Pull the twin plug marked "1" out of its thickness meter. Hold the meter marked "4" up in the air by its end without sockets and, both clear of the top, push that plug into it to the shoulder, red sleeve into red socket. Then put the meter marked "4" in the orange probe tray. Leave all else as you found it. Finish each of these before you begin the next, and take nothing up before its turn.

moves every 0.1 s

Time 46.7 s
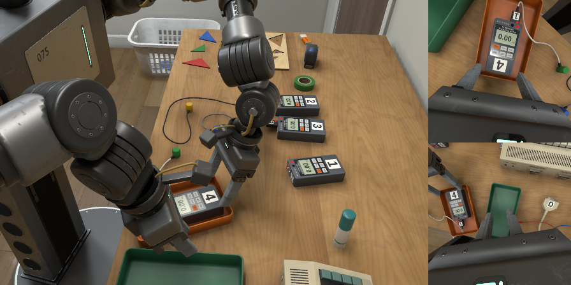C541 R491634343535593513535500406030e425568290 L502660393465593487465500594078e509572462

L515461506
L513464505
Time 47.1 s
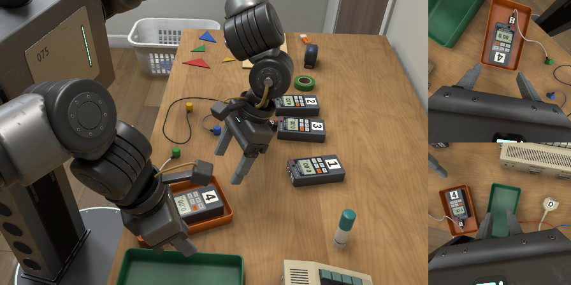C541 R491634343535593513535500406030e425568290 L507645395465593487465500594078e507563464

L503493501
hold
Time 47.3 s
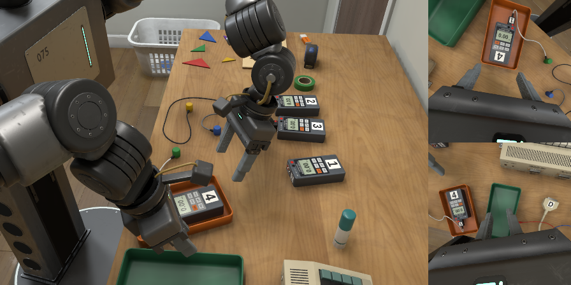C541 R491634343535593513535500406030e425568290 L508644395465593487465500594078e506562464

hold
hold
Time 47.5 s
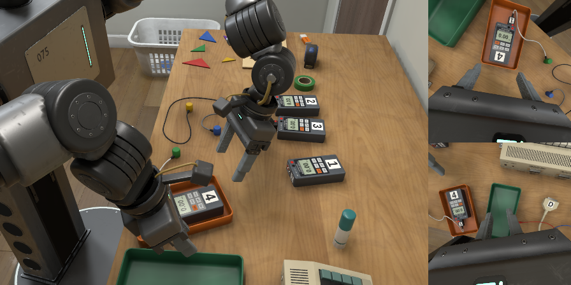C541 R491634343535593513535500406030e425568290 L508644395465593487465500594078e506562464

hold
hold
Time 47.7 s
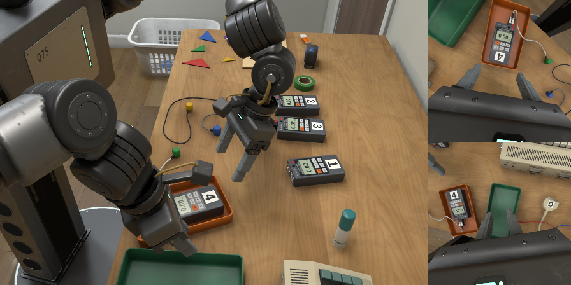C541 R491634343535593513535500406030e425568290 L508644395465593487465500594078e506562464

hold
hold
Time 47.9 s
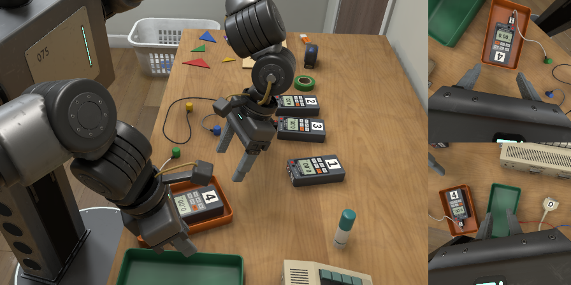C541 R491634343535593513535500406030e425568290 L508644395465593487465500594078e506562464

hold
hold
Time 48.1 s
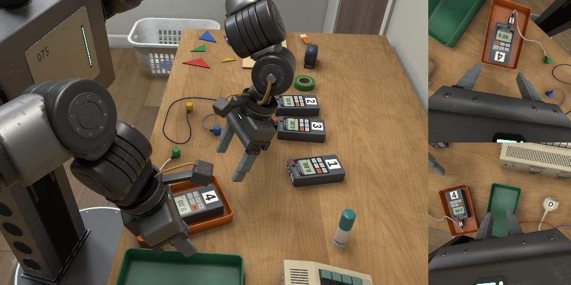C541 R491634343535593513535500406030e425568290 L508644395465593487465500594078e506562464

done
